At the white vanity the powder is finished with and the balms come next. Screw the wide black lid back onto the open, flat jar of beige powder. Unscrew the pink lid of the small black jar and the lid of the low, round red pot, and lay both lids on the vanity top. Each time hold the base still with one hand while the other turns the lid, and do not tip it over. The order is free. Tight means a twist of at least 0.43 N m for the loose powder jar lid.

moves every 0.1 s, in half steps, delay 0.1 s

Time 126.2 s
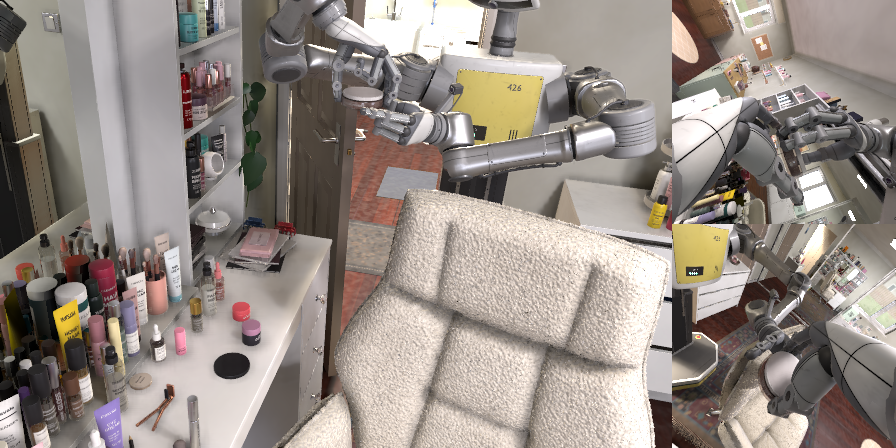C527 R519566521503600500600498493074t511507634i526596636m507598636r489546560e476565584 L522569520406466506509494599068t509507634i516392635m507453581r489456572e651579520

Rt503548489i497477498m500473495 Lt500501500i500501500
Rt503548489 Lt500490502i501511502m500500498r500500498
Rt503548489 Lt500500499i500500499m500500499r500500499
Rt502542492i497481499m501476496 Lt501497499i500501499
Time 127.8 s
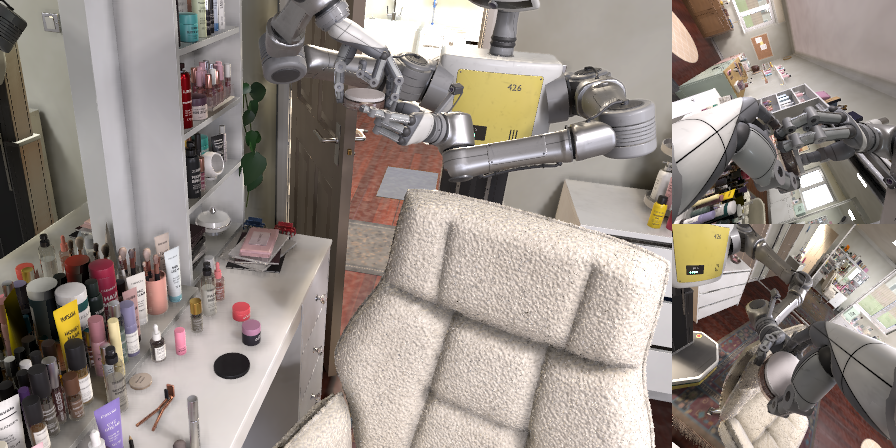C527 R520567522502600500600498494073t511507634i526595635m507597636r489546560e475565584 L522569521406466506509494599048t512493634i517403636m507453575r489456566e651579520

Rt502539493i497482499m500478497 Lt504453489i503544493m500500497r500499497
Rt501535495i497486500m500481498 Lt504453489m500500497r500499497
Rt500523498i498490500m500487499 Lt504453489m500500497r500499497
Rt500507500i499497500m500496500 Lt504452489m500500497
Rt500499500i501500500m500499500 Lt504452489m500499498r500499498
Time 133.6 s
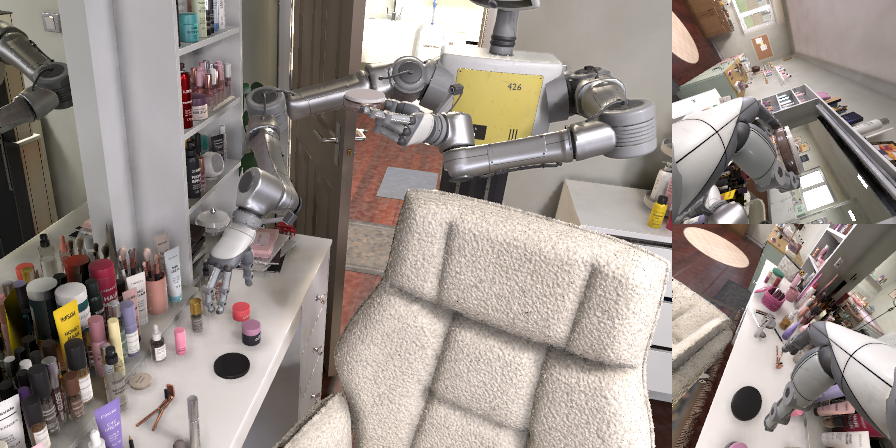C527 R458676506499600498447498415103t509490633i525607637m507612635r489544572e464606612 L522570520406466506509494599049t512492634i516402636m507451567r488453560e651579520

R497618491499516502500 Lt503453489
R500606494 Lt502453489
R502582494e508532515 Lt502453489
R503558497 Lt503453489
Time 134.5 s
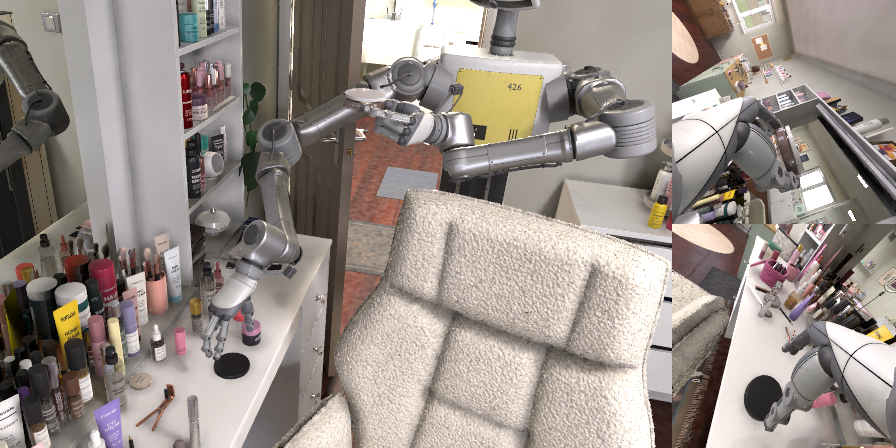C527 R457703505499600498439498421103t509490633i525607637m507612635r489544572e473626606 L522569520406466506509494599049t512492634i518402636m507451567r488453560e651579520

Lt503453489
R499506498 Lt503453489
R498508499 Lt504453489
Lt504453489
Lt504453489
Lt504453489
Lt504453489
R500514500 Lt504453489
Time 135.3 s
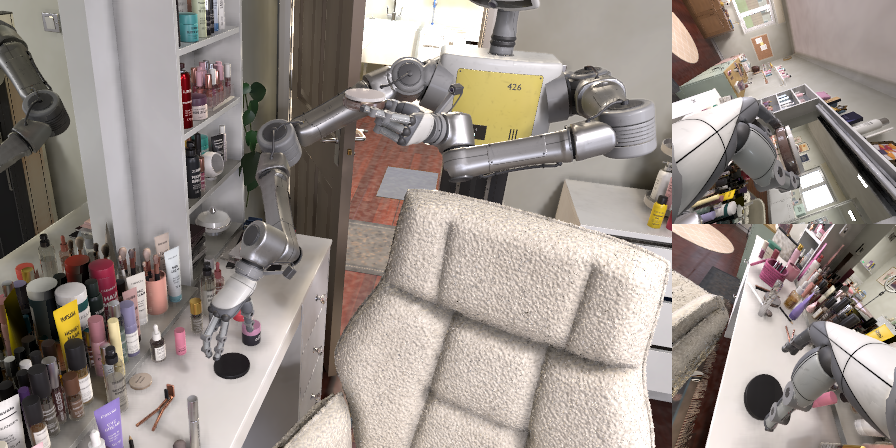C527 R457703505499600498439498421103t509490633i525607637m507612635r489544572e473626607 L522569520406466506509494599049t512492634i518402636m507451567r488453560e651579520

R498532508 Lt504453489
R496552513 Lt504453489
R496564513 Lt504453489
R497568510500502500500 Lt505453489
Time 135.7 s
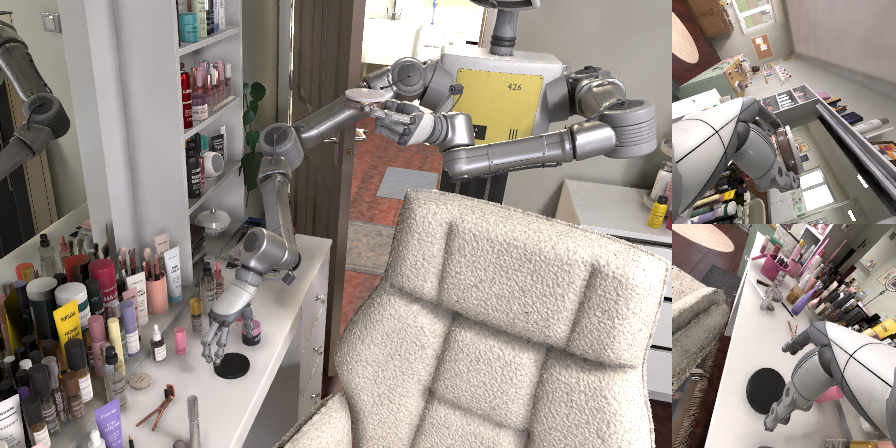C527 R456710508499600498439498421103t509490633i525607637m507612635r489544572e474629607 L522569520406466506509494599049t512492634i518402636m507451567r488453560e651579520

R499558502 Lt505453489
R501544498 Lt505453489
R501534498 Lt505453489
R499524498 Lt505453489
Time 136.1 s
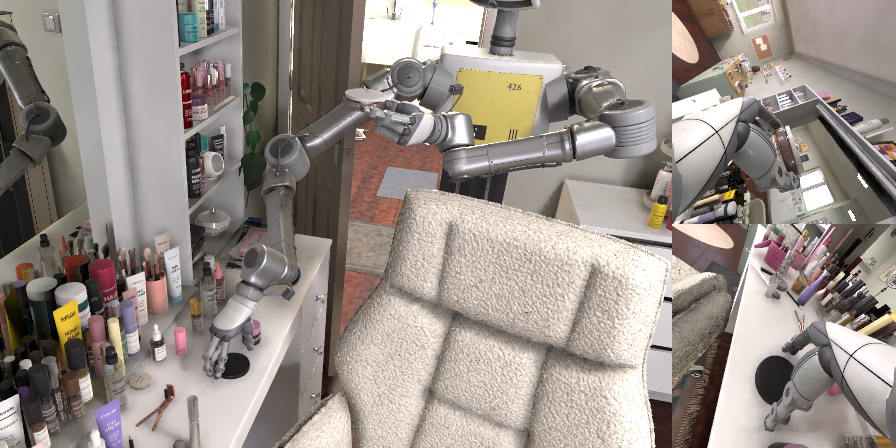C527 R456720509499600498439498421103t509490633i525607637m507612635r489544572e478636607 L522569520406466506509494599049t512492634i518402636m507451567r488453560e651579520

Lt505453489
Lt505453489
Rt500501500 Lt505453489
Lt505453489
Rt501505501i501502499m500497500 Lt506453489
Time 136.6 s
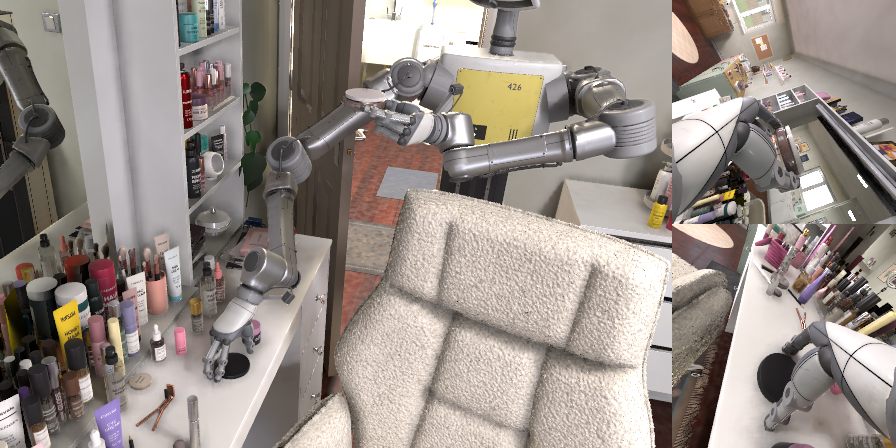C527 R456722509499600498438497421103t509490633i525607637m507612635r489544572e479637606 L522569520406466506509494599049t512492634i518402636m507451567r488453560e651579520

Rt501508501i501499499m500493500 Lt506453489
Rt502511501i501496499m500490500 Lt506453489
Rt502512500i500496498m500489500 Lt506453489
Rt502512500m500489500 Lt506453489
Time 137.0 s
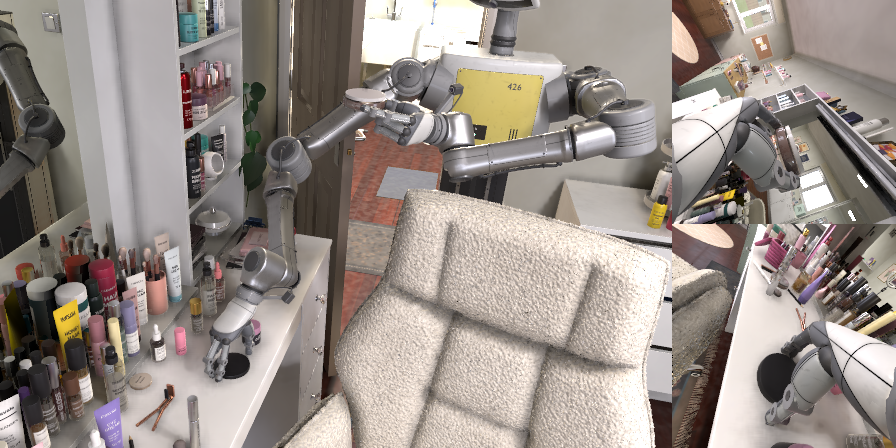C527 R456722509499600498438498421091t510497634i526603637m507604635r489544572e479637607 L522569520406466506509494599049t512492634i518402636m507451567r488453560e651579520

Rt502512500i500496499m500489500 Lt506453489
Rt501507500i500493500m500495500 Lt506453489
Rt500502501i500494500m500501500 Lt507453489
Ri500495500 Lt507453489
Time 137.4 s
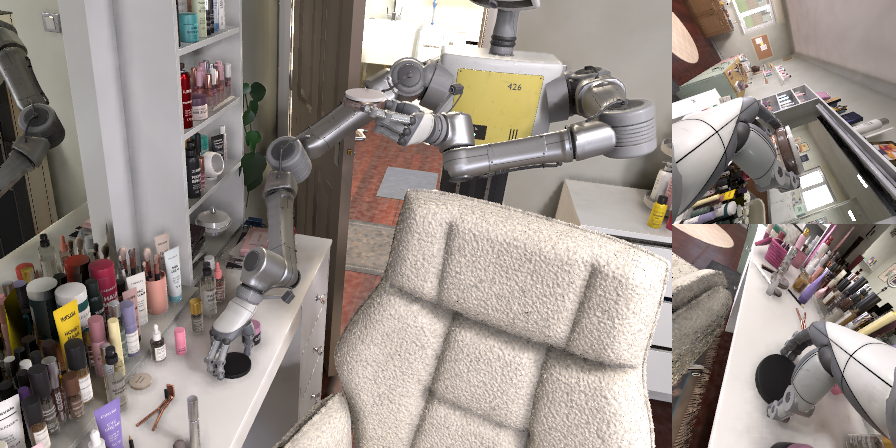C527 R456722509499600498438498421078t511503633i525596636m507597635r489544572e479637606 L522569520406466506509494599049t512492634i518402636m507451567r488453560e651579520

Rt501510501m500496500 Lt507453489
Rt502529498i499489500m500486498r500500497 Lt507453489
Rt504546493i499480499m499479497 Lt507453489i501545492
R499500496t504551490i498477498m499477496r500500497 Lt507453489
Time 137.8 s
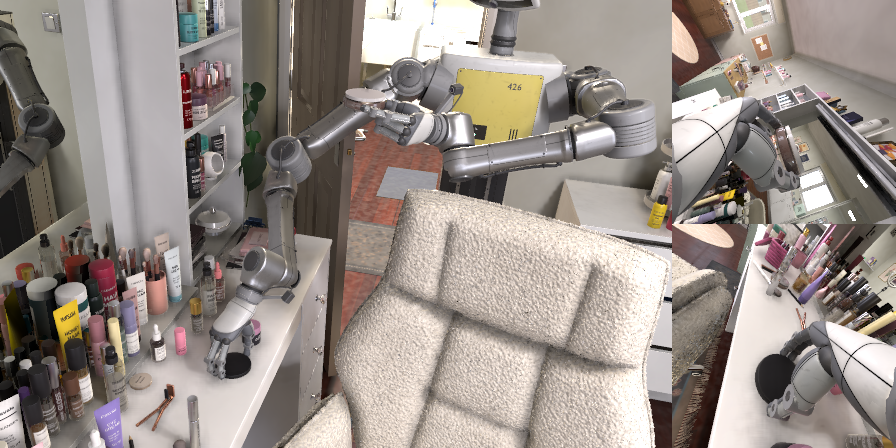C527 R456722509499600498438498421075t511504634i526595635m507596635r489544570e479637606 L522569520406466506509494599049t512492634i518402636m507451567r488453560e651579520

R499486496t504549490i498476498m500476496r500500497
R499470496t504549489i497475497m500476495r500500497e465464533
R501456498t504548489r500500497 Lt507453489
R501454498t504547490r500500497 Lt507453489i505545493
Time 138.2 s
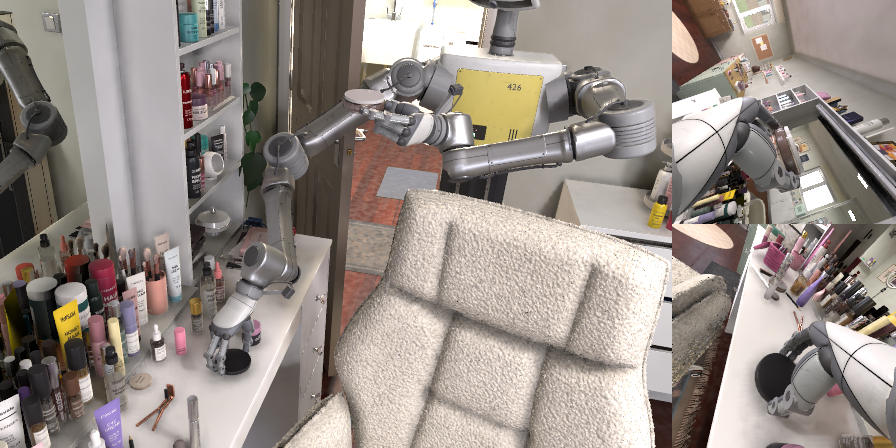C527 R456717509498600498438497421073t511506634i526595635m506596635r489544566e477635607 L522570520406466506509494599049t512492634i515402636m507451567r488453560e651579520

R501464498t503545491i498476498m500477496r500501497 Lt507453489
R501478496t503540493i498480499m500480497r500501497 Lt507453489
R499492496t502535495i498483499m501483497r500501497 Lt507454489
Rt501531496i498485499m501485498 Lt507454489
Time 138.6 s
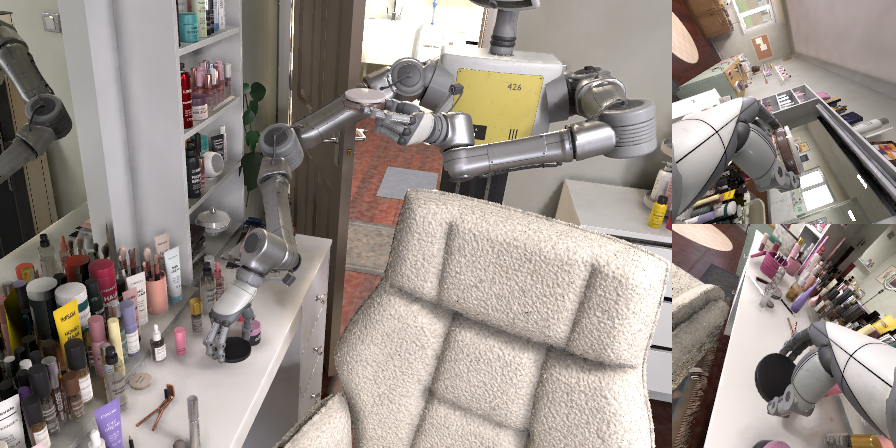C527 R457710509498600498438497421073t511506634i526595635m506596635r489545563e474630609 L522569520406466506509494599049t512492634i516402636m507451567r488453560e651579520

Rt501528497m501486498r500501498 Lt507454489
Rt501527498i498486500m500487499 Lt507454489
R499492498t502535496i498483499m500483498r500501499 Lt506454489
R499472496t502537495i498482499 Lt506454489
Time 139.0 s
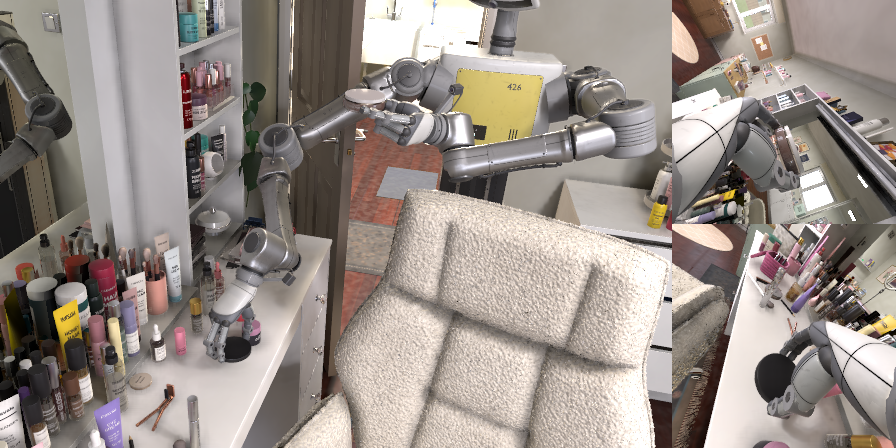C527 R456710509499600498438498421074t511505634i526595635m507596635r489546560e474629609 L522569520406466506509494599049t512491634i516402636m507451567r488453560e651579520

R499444496500498500500t502541494i498480499m500480497 Lt506454489
R501420498500496500500t503543492i497478498m500479496 Lt506454489i504546493
R502402501500492500500t503543492e454414543 Lt506454489
R506392502502486499500t503543492 Lt506454489
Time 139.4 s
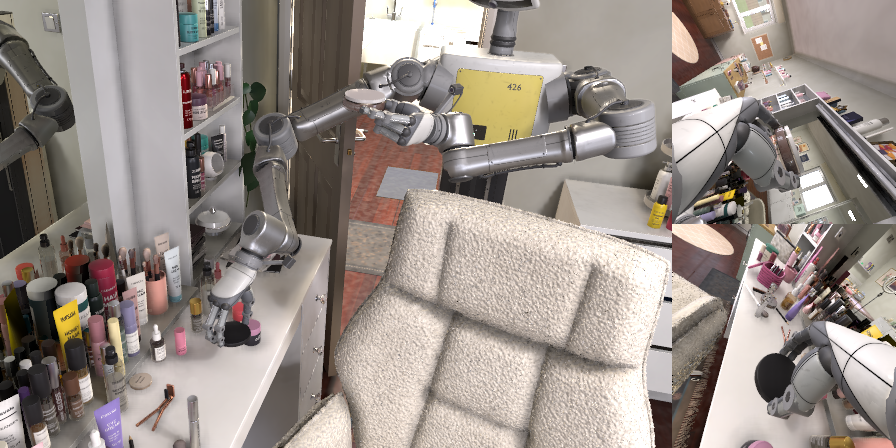C527 R456696509498600497440497420074t511506634i526595635m507596635r489546560e470623611 L522570520406466506509494599049t512491634i516402636m507451567r488453560e651579520

R507388504502478499500t503542493 Lt506454489
R509386505501470498500t502540494i498479499m500480497 Lt506454489
R508386507500464500500t502539494i498480499m500481497 Lt506454489
R510384507502458501500t502538495i498481499 Lt506454490
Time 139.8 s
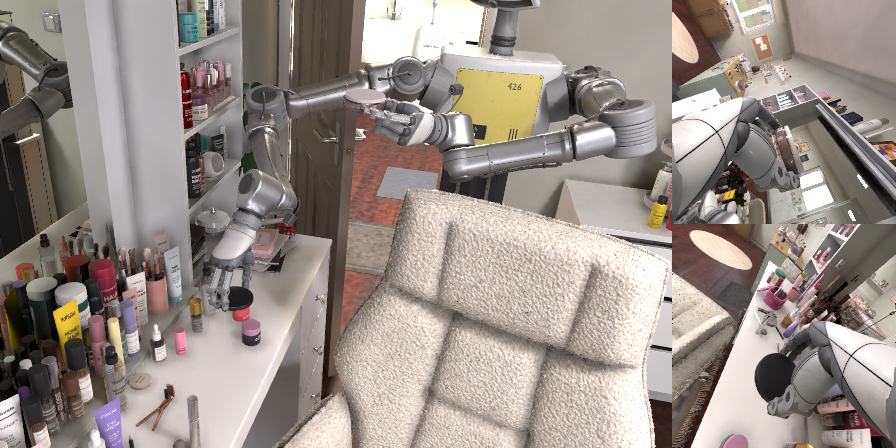C527 R458673511499600497454497411074t511506634i526595635m507596635r489546560e463606616 L522570520406466506509494599049t512491634i516402636m507451567r488453560e651579520

R512386508502454499500t502537495m500482498 Lt506454490
R514386508501454498500t502537495 Lt506454489
R512386510501454498500t502537495 Lt506454489
R512386510501452498500t502538495m500481497 Lt506454489
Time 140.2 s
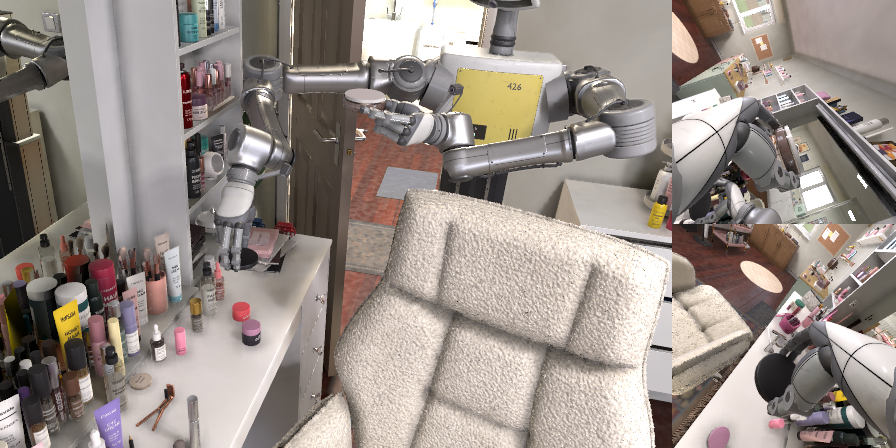C527 R461649513499600497484497401074t511506634i526595635m507596635r489546560e460588621 L522569520406466506509494599049t512491634i516402636m507451567r488453560e651579520

R512384510502452499500t502538495i497480499 Lt505454489
R512384508502452501500t502538494 Lt505454489
R512384508500452500500t502539494 Lt505454489
R514384508501452498500t502540494m500480497 Lt505454489
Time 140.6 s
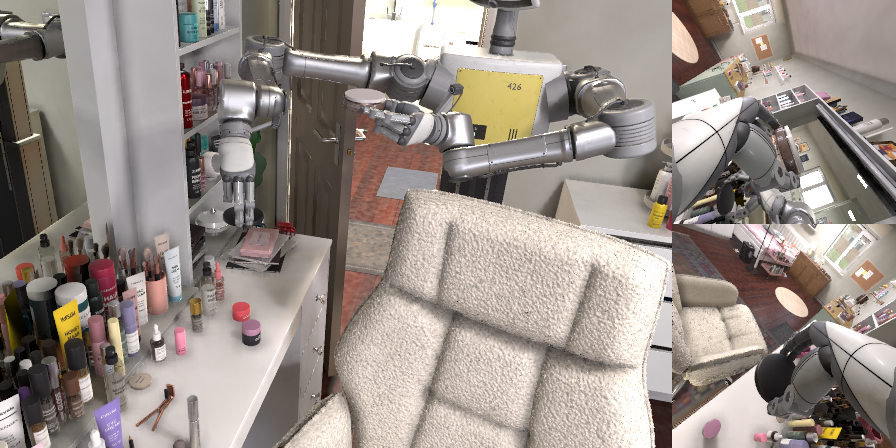C527 R463625516499600498518498402074t511506634i526595636m507596635r489546560e460575624 L522569520406466506509494599049t512491634i516402636m507451567r488453560e651579520

R514384508501452498500t502541493i498479498 Lt505454489
R515384506501452498500t502541493e507456506 Lt505454489
R513384506501452498500t502541493 Lt505454489
R513384506502452499500t502541493 Lt505454489
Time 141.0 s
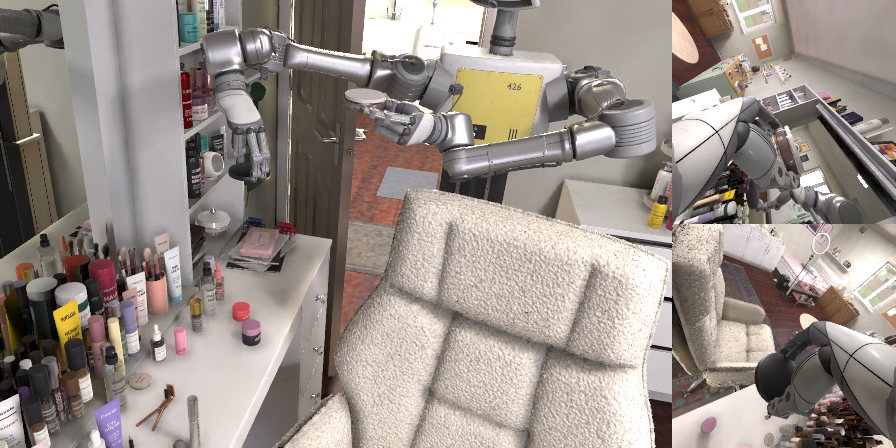C527 R466601519501600497549497413074t511506634i526595635m507596635r489546560e461569621 L522569520406466506509494599049t512491634i516402636m507451567r488453560e651579520

R514384508502452499500t502540494 Lt505454489
R517384507502452501500t502539494m500481497 Lt505454489
R521388506500450500500t502539494i497480499 Lt505454489
R528392504500448500500t502539494 Lt505454489
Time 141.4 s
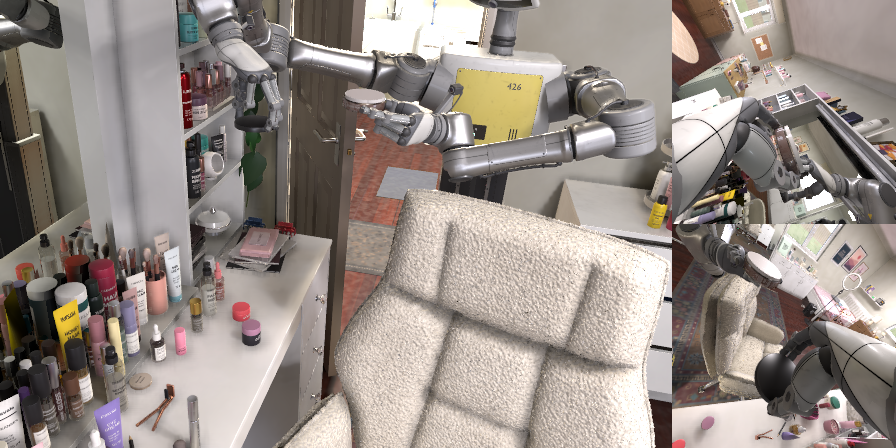C527 R469577521501600498576498435074t511505634i526594635m507596635r489546560e465565609 L522570520406466506509494599049t512491634i516402636m507451567r488453560e651579520

R539400503502446499500t502539494 Lt505454489
R552412501502444501500t502539494e533442458 Lt505454489
R568430495502444501500t502540494e532430476 Lt504454489
R581448493502444501500t502540494e530422498 Lt504454489
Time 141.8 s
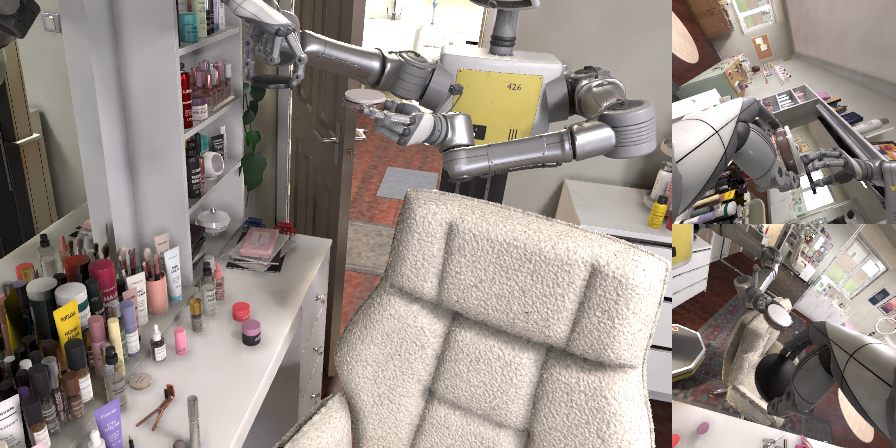C527 R478558523502600498595498468074t511505634i526595636m507596635r489546560e473557593 L522570520406466506509494599049t512491634i516402636m507451567r488453560e651579520

R592470492502448501500t503540493i498479498e522430509 Lt504454489
R597490489502452501500t503541493e515454513 Lt504454489
R596502487501456498500t503541493e508474507 Lt504454489
R594506484501458498500t502540494e508482502 Lt504454489
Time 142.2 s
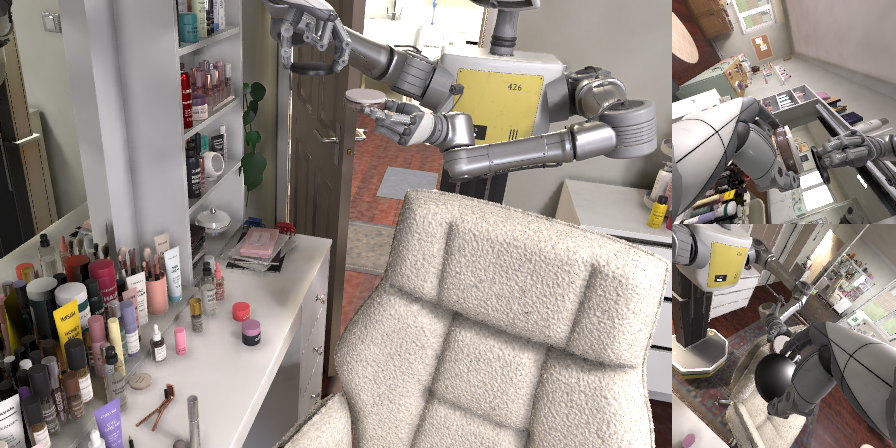C527 R497552522501600500600499504074t511506634i526594636m507596635r489546560e481544587 L522569521406466506509494599049t512491634i516402636m507451567r488453560e651579520

R590510485501464498500t502540494e505486506 Lt504454489
R585516488501474498500t502539494i497480499 Lt504454489
R569522491501486498500t502539494 Lt504454490
R550522492t502539494 Lt504454490
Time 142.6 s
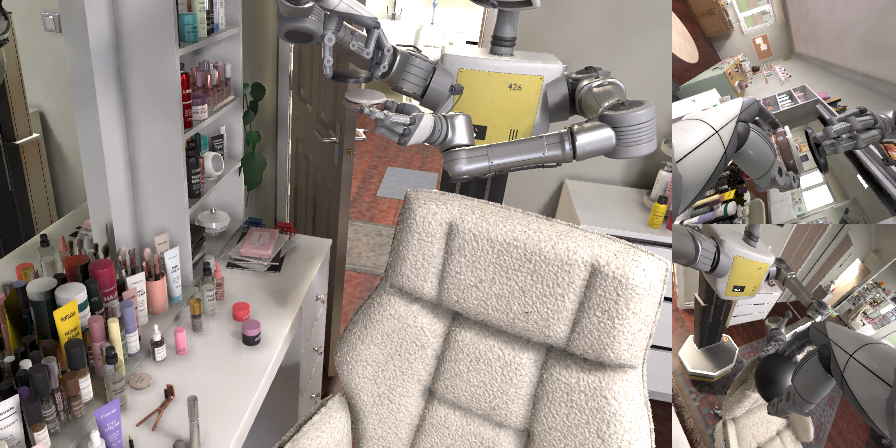C527 R515555520502600500596498527074t511505634i526595636m507596635r489546560e485543582 L522570520406466506509494599049t512491634i516402636m507451567r488453560e651579520

R529516494t502539494 Lt504454489
R512508493500500500500t502540494 Lt504454489
Rt503540494 Lt504454489
Rt503540494 Lt504454489
